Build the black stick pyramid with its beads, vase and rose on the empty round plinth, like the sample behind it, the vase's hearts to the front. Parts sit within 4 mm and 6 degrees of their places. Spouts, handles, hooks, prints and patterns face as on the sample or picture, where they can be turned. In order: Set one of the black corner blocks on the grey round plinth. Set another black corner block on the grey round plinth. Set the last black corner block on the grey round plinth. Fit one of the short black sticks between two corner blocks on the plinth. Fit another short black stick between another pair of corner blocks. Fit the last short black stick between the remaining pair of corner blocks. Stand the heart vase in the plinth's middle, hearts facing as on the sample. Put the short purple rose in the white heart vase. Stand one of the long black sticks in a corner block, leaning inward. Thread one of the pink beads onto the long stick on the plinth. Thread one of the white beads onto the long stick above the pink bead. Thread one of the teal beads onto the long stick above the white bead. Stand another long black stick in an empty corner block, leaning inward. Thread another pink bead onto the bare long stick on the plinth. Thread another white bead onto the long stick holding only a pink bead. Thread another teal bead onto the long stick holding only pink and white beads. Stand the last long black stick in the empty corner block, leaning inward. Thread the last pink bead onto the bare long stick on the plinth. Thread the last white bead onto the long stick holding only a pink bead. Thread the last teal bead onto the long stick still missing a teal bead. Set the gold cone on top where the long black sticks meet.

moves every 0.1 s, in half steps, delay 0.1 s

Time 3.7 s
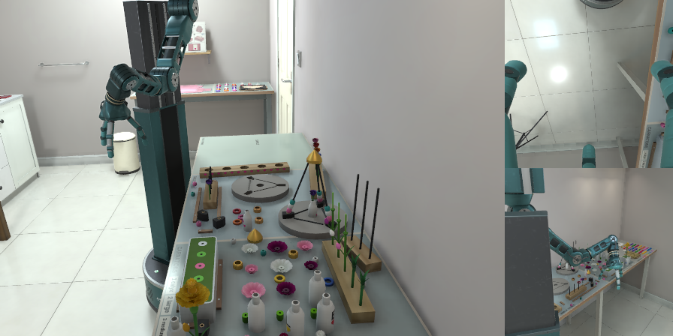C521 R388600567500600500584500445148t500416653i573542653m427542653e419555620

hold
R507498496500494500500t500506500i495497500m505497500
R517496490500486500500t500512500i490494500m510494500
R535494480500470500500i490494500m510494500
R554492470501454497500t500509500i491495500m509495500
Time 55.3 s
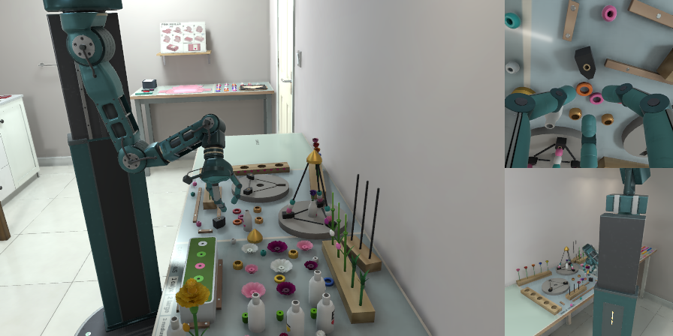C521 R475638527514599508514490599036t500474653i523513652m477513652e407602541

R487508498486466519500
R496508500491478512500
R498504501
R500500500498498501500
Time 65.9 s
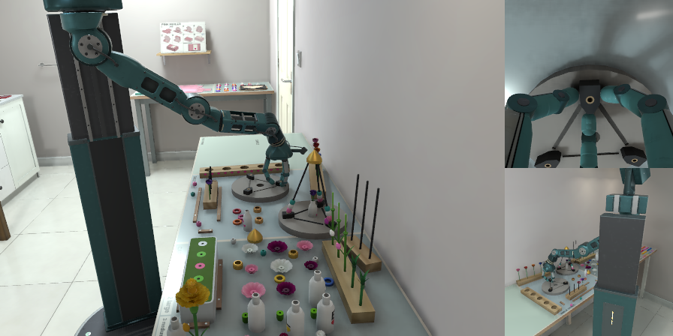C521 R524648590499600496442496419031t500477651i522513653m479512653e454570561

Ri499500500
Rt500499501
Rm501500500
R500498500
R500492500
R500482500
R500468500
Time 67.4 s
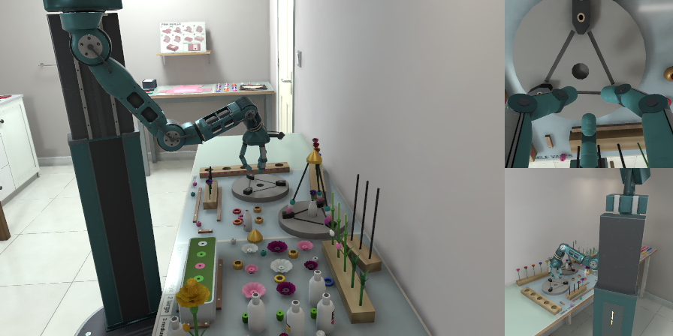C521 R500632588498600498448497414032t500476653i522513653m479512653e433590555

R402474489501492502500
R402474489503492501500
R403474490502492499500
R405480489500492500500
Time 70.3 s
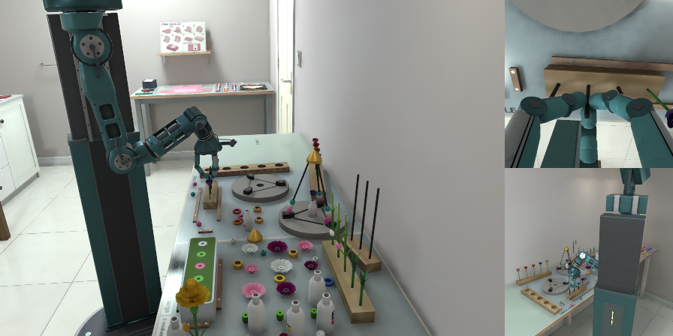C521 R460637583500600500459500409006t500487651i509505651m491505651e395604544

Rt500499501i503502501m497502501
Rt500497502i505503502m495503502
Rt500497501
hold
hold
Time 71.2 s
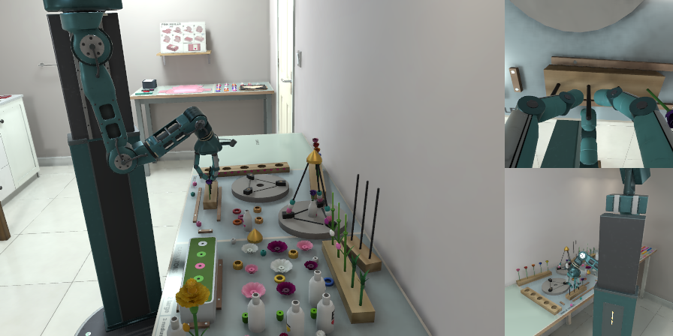C521 R460637583500600500459500409015t500484652i514508653m486508652e395604544

Rt500501500i498499500m501499500
Rt500505500i495497500m504497500
hold
Rt500505500i495497500m505497500
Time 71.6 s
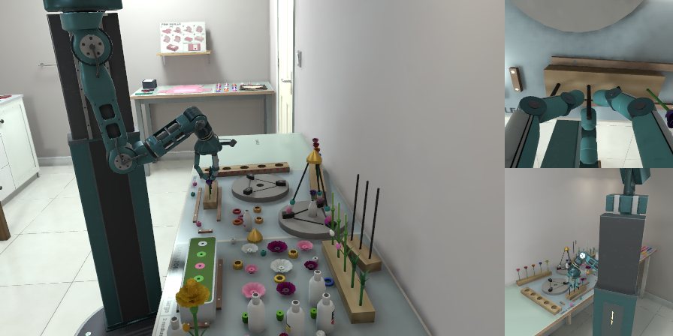C521 R460637583500600500459500409011t500486652i511507653m488507653e395604544

Rt500505500i495497500m505497500
Rt500505500i495497500m505497500
Rt500501500i498499499m502499499
Rt500502498i495497497m504498497
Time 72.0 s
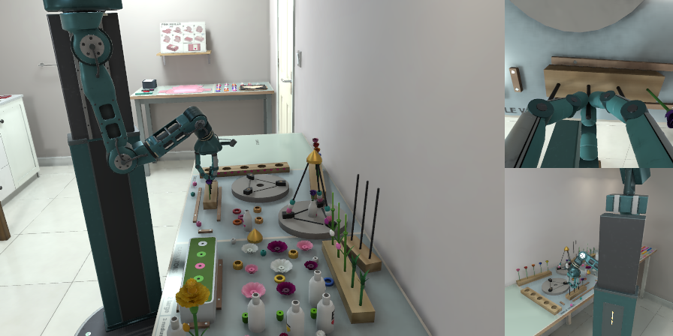C521 R460637583500600500459500409002t500491653i508505654m491505654e395603544

hold
Ri496498497
hold
hold
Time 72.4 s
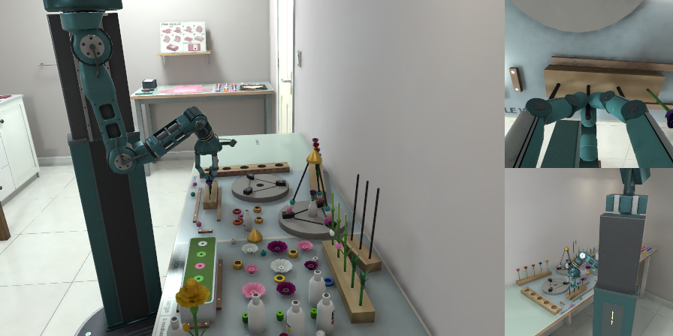C521 R460637583500600500459500409002t500490652i507504653m491505653e395604544

R500486500
R500472500
R501456502
R503448501503498501500
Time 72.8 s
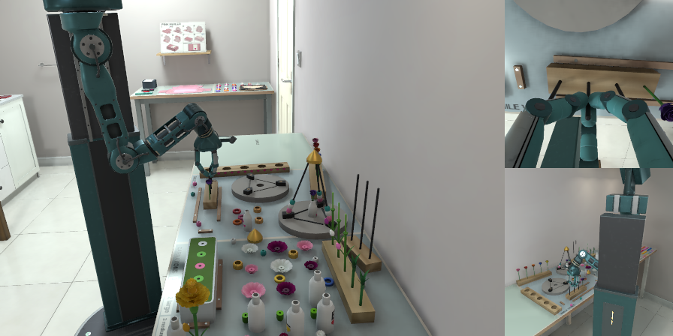C521 R460633583500600500459500409002t500490652i507504652m492505652e396603545

R514458501512494498500
R531476501523490496500
R546492500531486494500
R557504500535486492500
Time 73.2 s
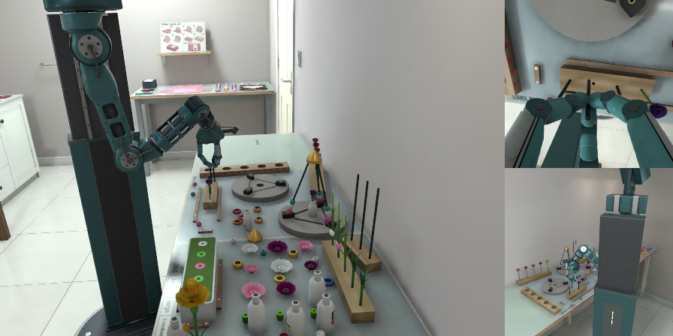C521 R464625584502599512464512407002t500490652i507504652m492505652e401603545

R560510501535486492500
R558510502535486492500
R556514501535486492500
R556518501534486490500
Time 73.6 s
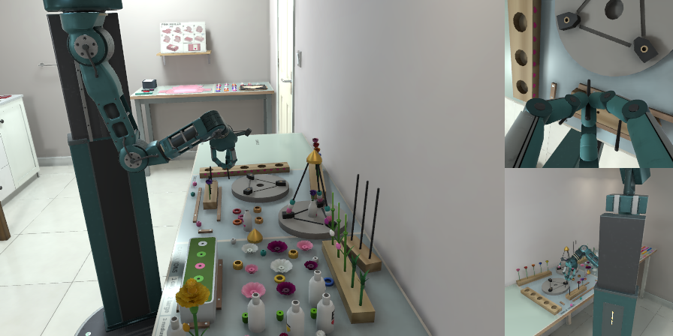C521 R477627585505592538476538411002t500490652i507504652m492505652e407602543

R554520502534486490500
R552522503534486490500
R548522503534488490500
R542522502532490491500
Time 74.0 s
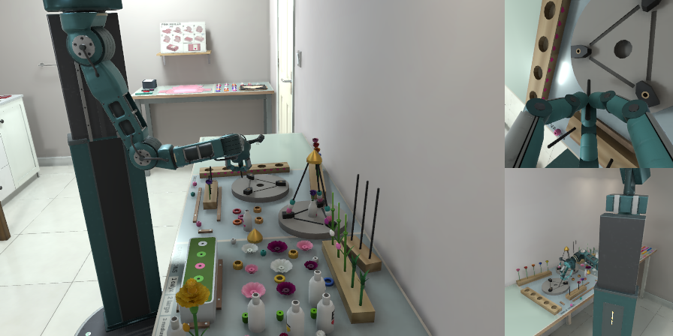C521 R489631586506579561488561422002t500490652i507504652m492505652e416599540

R528520500524492493500
R514518501514496497500
R503512501506498499500
hold
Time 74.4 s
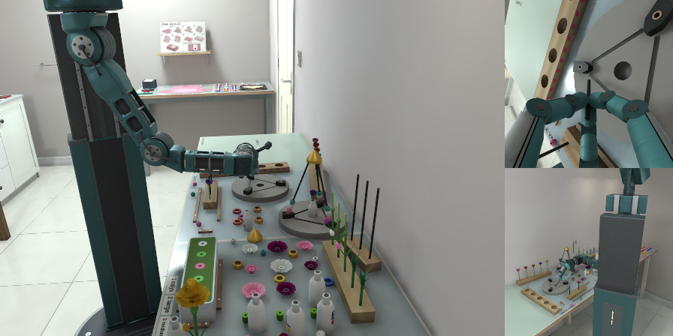C521 R494635586505568573494573432002t500490652i507504652m492505652e426595538

hold
R500500500
R501502502
R504508507
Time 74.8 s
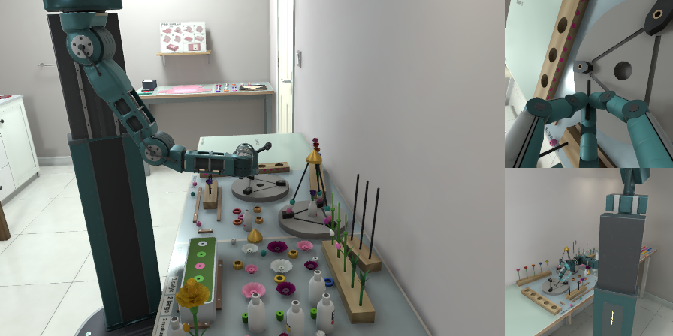C521 R494635587505568573495573432002t500490652i507504652m492505652e426595538

R505516513
R505518513
R502520508
R500522496
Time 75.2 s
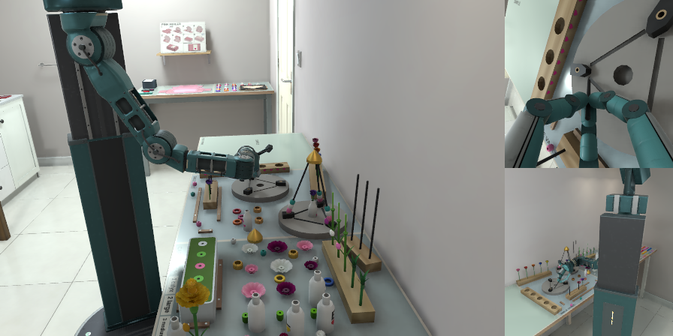C521 R495639589505568573495573432002t500490652i507504652m492505652e428594539

R500526484
R500528484
R499528489
R500524496499500498500
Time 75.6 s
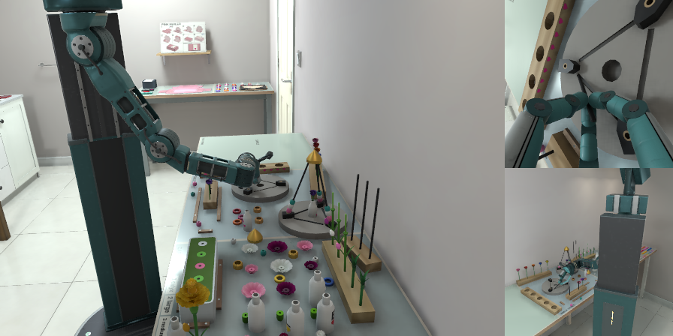C521 R495644586505568573495573432002t500490652i507504652m491505653e430592538

R502520499
R500512500
hold
hold
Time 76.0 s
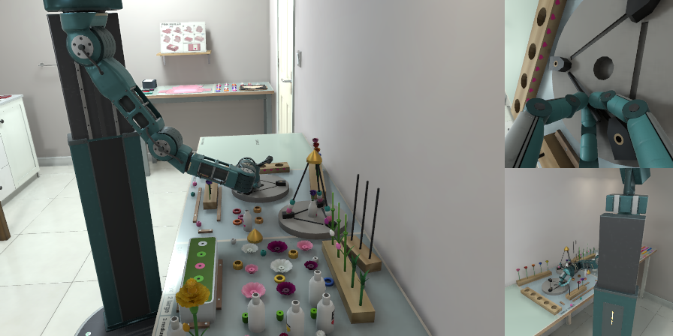C521 R495648586506568573495573432003t500490652i508505653m491505653e433591537

Rt500501500i498499499m502498499
Rt500501500i499500500m501500500
Rt500499500i501500500m499500500
Rt500498500i501501500m499501500
Rt500497500i502501500m498501500
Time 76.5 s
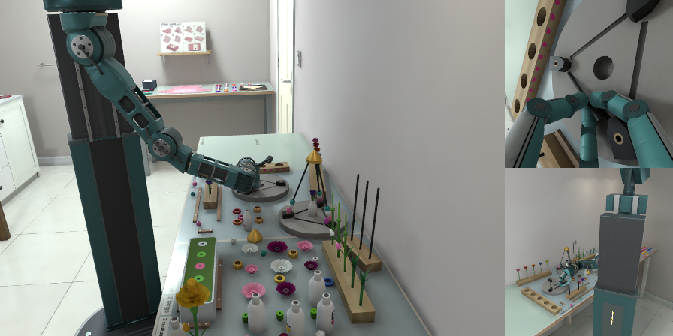C521 R495648586506568573495573432005t500490652i509505653m490506653e433591537

Rt500496500i503502500m497502500
Rt500495500i505503499m496502499
Rt500497500
hold
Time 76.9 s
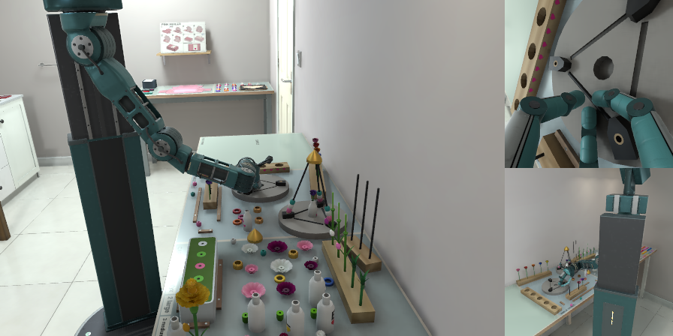C521 R495648586506568573495573432012t500485652i512507652m487507652e433591537

hold
R500498500
hold
R500498500
R500496500
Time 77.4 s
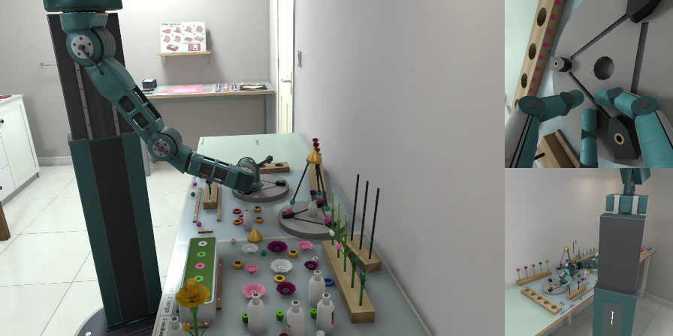C521 R495647586506568573495573432016t500484652i514508652m486508652e432591537

hold
hold
hold
R500490500
R500476500
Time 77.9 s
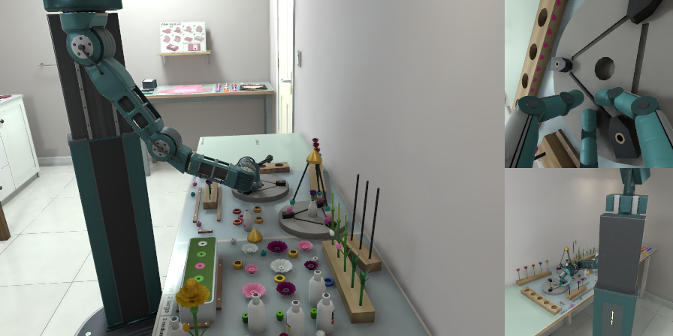C521 R495647586506568573495573432016t500484652i514508652m486508652e432591537

R500462500
R497452499498500501500
R485454494488502502500
R474460490477504504500
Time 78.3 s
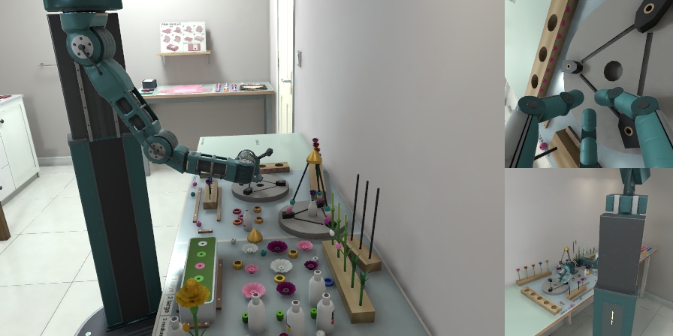C521 R495639586505569572495572431016t500484652i514508652m486508652e428594538

R461466483469506506500
R452470479466506505500
R445472480466506505500
R444472481466506505500
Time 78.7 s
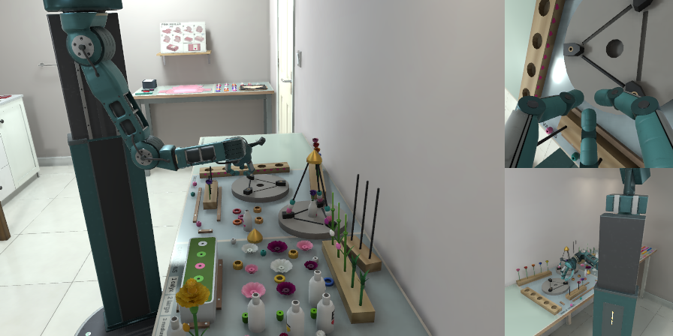C521 R487632582505583555490555417016t500484652i514508652m486508652e417599540

R445472483464506506500
R445472483464506506500
R444472481466508505500
R444476481466508505500
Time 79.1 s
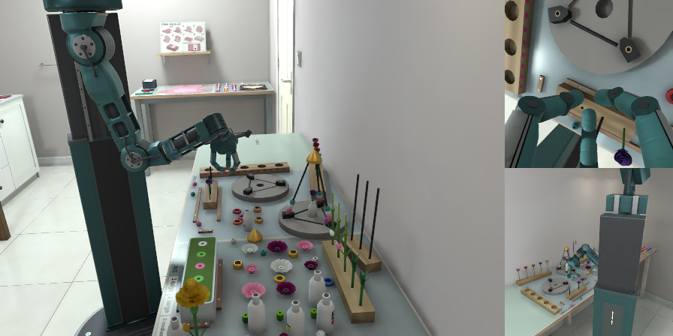C521 R475627577504595531483531406016t500484652i514508652m486508652e408601542

R444486481467506507500
R447496484469506506500
R465506490477506504500
R484512495486504503500
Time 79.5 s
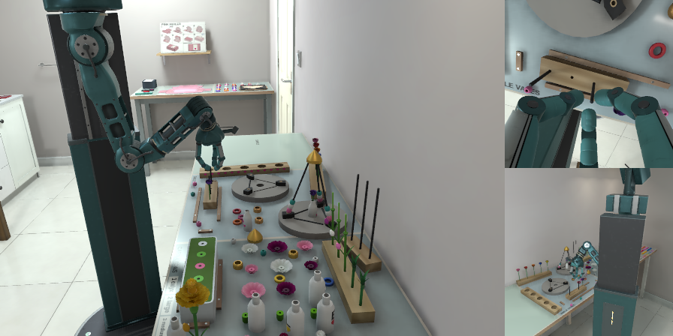C521 R462624572501600507477507403016t500484652i514508652m486508652e402603543

R495510498492500502500
hold
hold
hold
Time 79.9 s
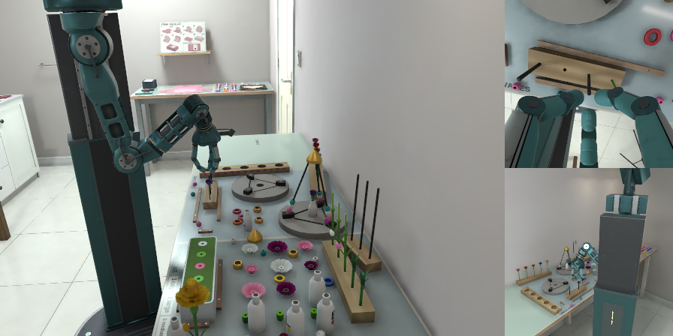C521 R460625572500600499476499403016t500484652i514508652m486508652e401603544

R500512500
R500528500
R499542498
R499550498
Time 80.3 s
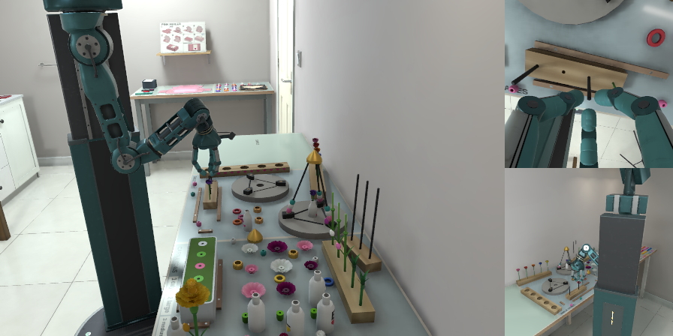C521 R460629572500600500476500403016t500484652i514508652m486508652e400603544

R500542500
R500526500
R500512500
hold
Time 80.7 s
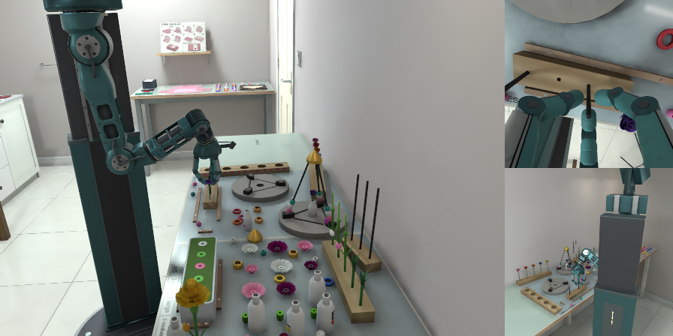C521 R460637571500600500476500403016t500484652i514508652m486508652e396603543

hold
Rt500502500i498499500m502499500
Rt500504500i497498500m504498500
Rt500504500
Rt500504500i496498500m504498500
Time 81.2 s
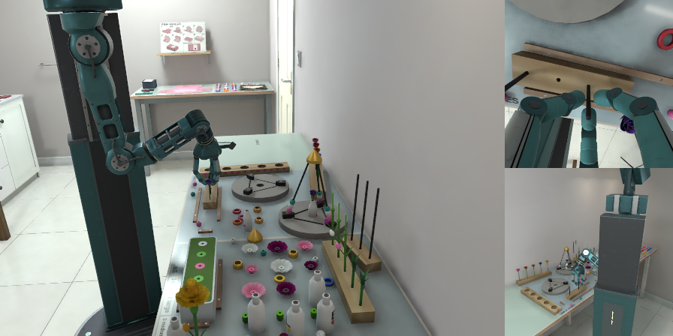C521 R460637572500600500476500403011t500487652i513507652m488507652e395604543

Rt500504500i496498500m504498500
Rt500504500m504498500
Rt500504500i496498500m504498500
Rt500500499i499499499m501499499
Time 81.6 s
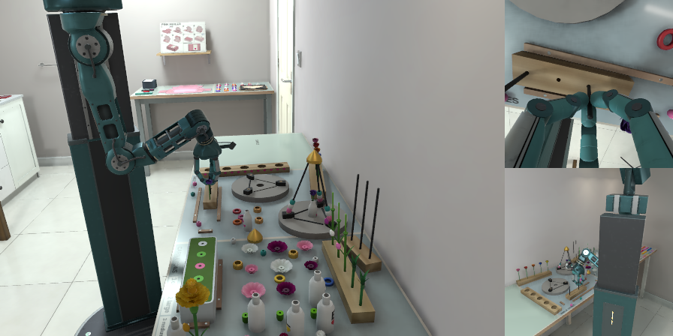C521 R460637572500600500476500403003t500491653i510506652m491505653e395604543

Rt500502499i496498498m503498498
hold
Rt500502499i497498498
hold
hold
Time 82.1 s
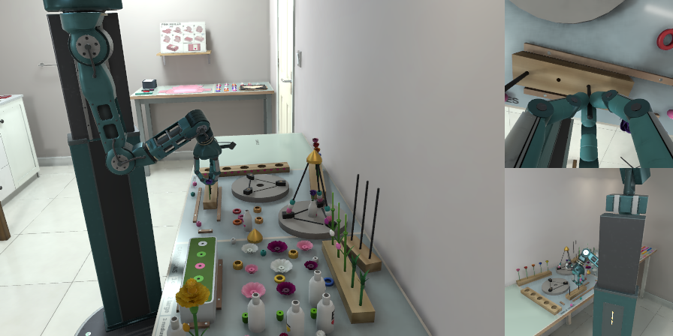C521 R460637572500600500476500403002t500491652i509505652m492505652e395604543

R500486500
R500472500
R500456500
R505448504499500498500
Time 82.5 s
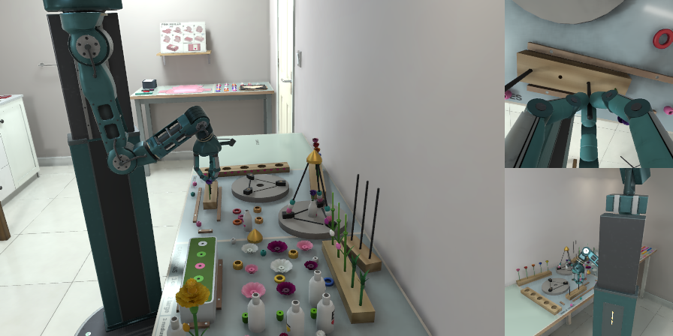C521 R460633572500600500476500403003t500491652i509505652m492505652e397603543

R527458519492498491500
R553476537484494479500
R574492550478492473500
R583502559477492472500
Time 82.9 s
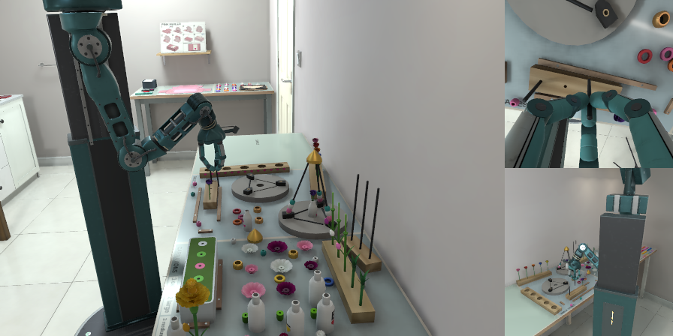C521 R468625577511599492478494403003t500491652i509505652m492505652e404602546

R586506559479492471500
R586508559479492471500
R585514558476492470500
R583520554476490470500
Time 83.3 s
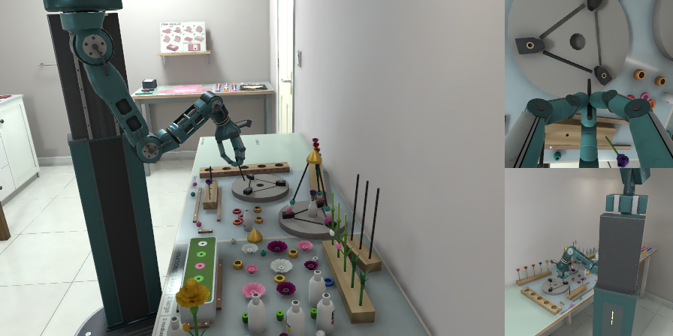C521 R488627589532592476481482404003t500491652i509505652m492505652e413599555

R582522552479490471500
R576524549480492472500
R552526535484494479500
R527524519489494485500
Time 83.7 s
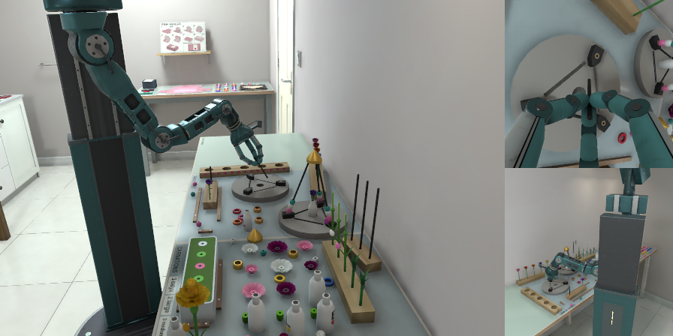C521 R505631600550579464482469407003t500491652i509505652m492505652e420594565

R510516506
hold
hold
hold
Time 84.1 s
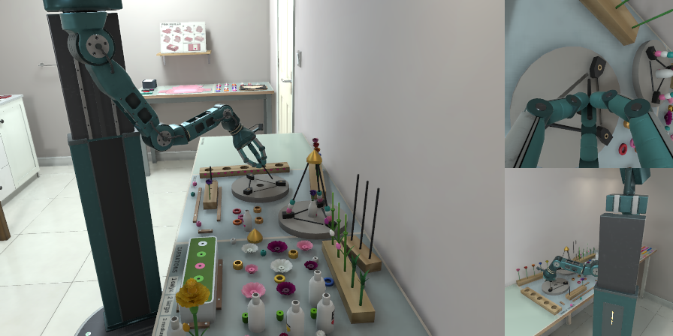C521 R507634601555575463482467407003t500491652i509505652m492505652e421593567

R508510498
R514518497
R514520497
R506520499
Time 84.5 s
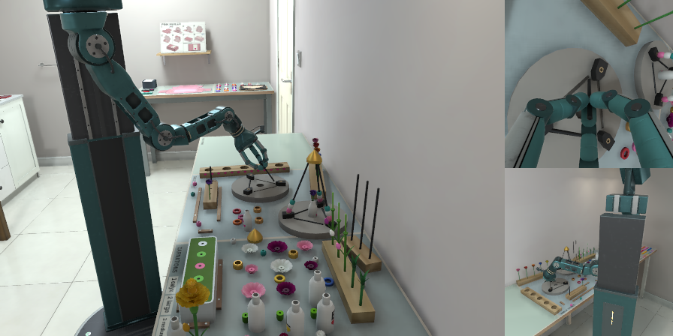C521 R509636601554575463482467407003t500491652i509505652m492505652e422593567

R494524506
R484528512
R484532512i498499499m503497498
R489534509
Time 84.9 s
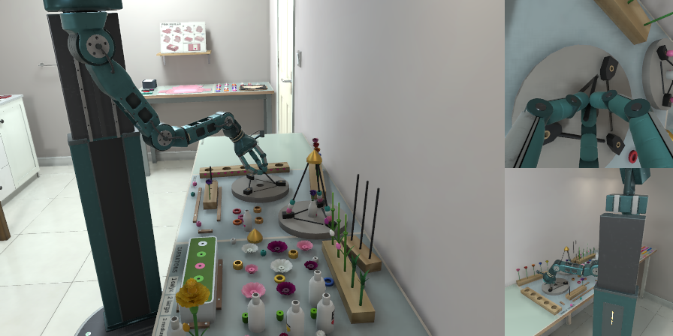C521 R508642602555575463482467407003t500491652i509505652m491505652e421593567

R494528506
R498522501
hold
R500504500
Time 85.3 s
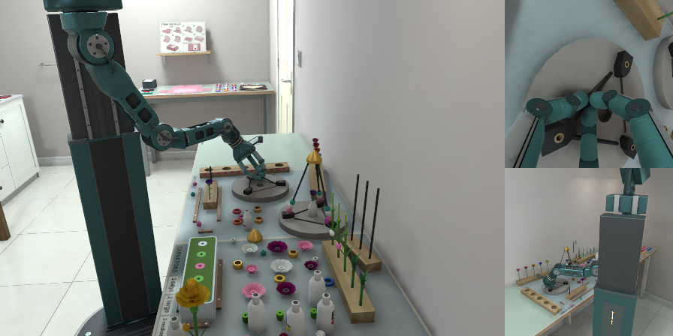C521 R507648603555575463482467407004t500490653i509505652m491505653e420593567

hold
hold
Ri499499500m502498499
Rt500501500i500499500m501499500
Rt500499500i501500500m499500500
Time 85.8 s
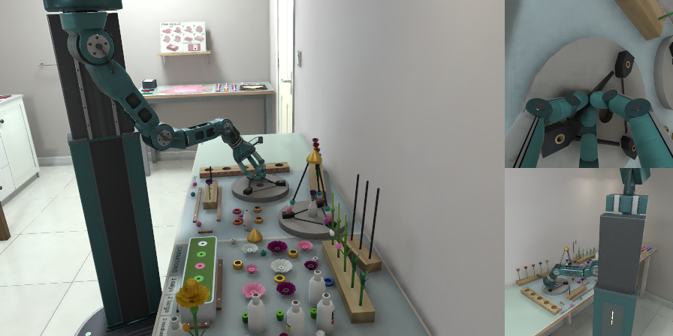C521 R507648603555575463482467407004t500490653i509505652m491505653e420593567

Rt500498500i501501500m499501500
Rt500497500i502501500m498501500
Rt500497500i503502500m498501500
R500498500t500495500i504502500m497502500
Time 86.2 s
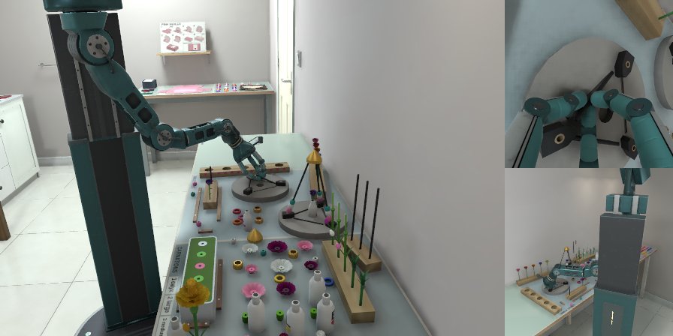C521 R507648603555575463482467407007t500488652i511506652m489506653e420593567

Rt500495501i502501500
R500500500t500496500
hold
hold
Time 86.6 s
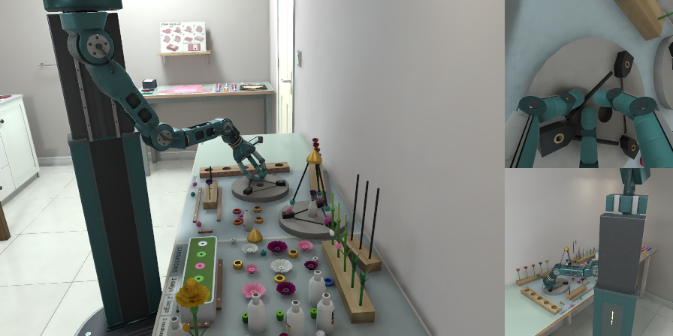C521 R507647603555575463482467407014t500485652i513508652m487508653e420593567

R500500500
R500498500t500498501
hold
R500498500t500499501
R500498500t500500501
R500498500t500501500
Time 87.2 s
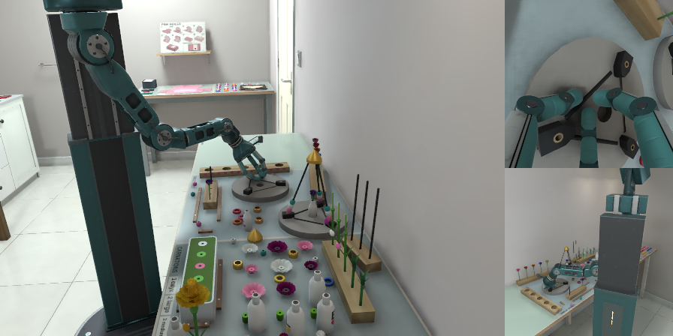C521 R507647603555575463482467407015t500483653i513508652m487508653e420593567

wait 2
R500488500i501500500
R500476500
R500462500
R496452497501502502500
